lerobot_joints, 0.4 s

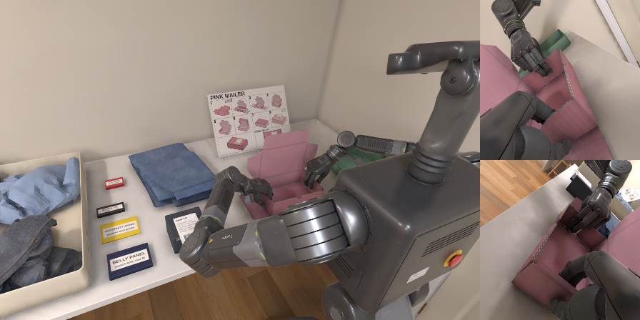R joints 57 50 -70 87 106 -59 -68, 452 -185 38, 5 7 -100, 1 100 8, 5, tips 17 43 123, 23 63 123, 6 63 122, -11 45 58, -22 42 51. L joints 39 29 -48 84 89 -62 -61, 447 46 19, 2 -26 -96, -4 96 -26, 0, tips 17 -42 123, 25 -53 126, 8 -53 126, -10 -43 56, -21 -41 51. Torso joints 317. Base. Camera -254 503 791, 74 -36 -57, -41 -91 5
{"right_j1.pos": 56.7, "right_j2.pos": 49.7, "right_j3.pos": -70.1, "right_j4.pos": 87.1, "right_j5.pos": 105.7, "right_j6.pos": -58.7, "right_j7.pos": -68.5, "right_grip.pos": 5, "right_thumb_x.pos": 16.9, "right_thumb_y.pos": 43.4, "right_thumb_z.pos": 122.7, "right_index_x.pos": 22.7, "right_index_y.pos": 63.4, "right_index_z.pos": 123.4, "right_middle_x.pos": 5.7, "right_middle_y.pos": 63.1, "right_middle_z.pos": 122.5, "right_ring_x.pos": -10.7, "right_ring_y.pos": 45.3, "right_ring_z.pos": 58.4, "right_little_x.pos": -21.8, "right_little_y.pos": 41.6, "right_little_z.pos": 51.2, "left_j1.pos": 39.2, "left_j2.pos": 28.8, "left_j3.pos": -47.7, "left_j4.pos": 84.2, "left_j5.pos": 89.1, "left_j6.pos": -62.4, "left_j7.pos": -60.8, "left_grip.pos": 0, "left_thumb_x.pos": 17.4, "left_thumb_y.pos": -41.8, "left_thumb_z.pos": 122.9, "left_index_x.pos": 24.7, "left_index_y.pos": -53.0, "left_index_z.pos": 126.0, "left_middle_x.pos": 8.3, "left_middle_y.pos": -53.5, "left_middle_z.pos": 125.8, "left_ring_x.pos": -9.9, "left_ring_y.pos": -42.5, "left_ring_z.pos": 56.1, "left_little_x.pos": -21.5, "left_little_y.pos": -41.4, "left_little_z.pos": 50.7, "t1.pos": 317.5, "forward.pos": 0.0, "left.pos": 0.0, "turn_left.pos": 0.0}

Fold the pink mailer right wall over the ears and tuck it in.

{"right_j1.pos": 55.6, "right_j2.pos": 48.2, "right_j3.pos": -70.9, "right_j4.pos": 83.9, "right_j5.pos": 106.2, "right_j6.pos": -59.1, "right_j7.pos": -69.2, "right_grip.pos": 0, "right_thumb_x.pos": 17.9, "right_thumb_y.pos": 59.3, "right_thumb_z.pos": 115.7, "right_index_x.pos": 22.3, "right_index_y.pos": 62.8, "right_index_z.pos": 123.3, "right_middle_x.pos": 6.7, "right_middle_y.pos": 63.2, "right_middle_z.pos": 122.5, "right_ring_x.pos": -10.2, "right_ring_y.pos": 43.6, "right_ring_z.pos": 58.0, "right_little_x.pos": -21.5, "right_little_y.pos": 41.7, "right_little_z.pos": 51.1, "left_j1.pos": 39.0, "left_j2.pos": 28.2, "left_j3.pos": -48.2, "left_j4.pos": 82.4, "left_j5.pos": 89.4, "left_j6.pos": -63.0, "left_j7.pos": -61.5, "left_grip.pos": 0, "left_thumb_x.pos": 19.2, "left_thumb_y.pos": -68.5, "left_thumb_z.pos": 109.4, "left_index_x.pos": 19.4, "left_index_y.pos": -34.8, "left_index_z.pos": 117.4, "left_middle_x.pos": 5.0, "left_middle_y.pos": -38.6, "left_middle_z.pos": 117.0, "left_ring_x.pos": -10.1, "left_ring_y.pos": -42.8, "left_ring_z.pos": 56.0, "left_little_x.pos": -21.2, "left_little_y.pos": -41.2, "left_little_z.pos": 51.3, "t1.pos": 316.2, "forward.pos": 0.0, "left.pos": 0.0, "turn_left.pos": 0.0}
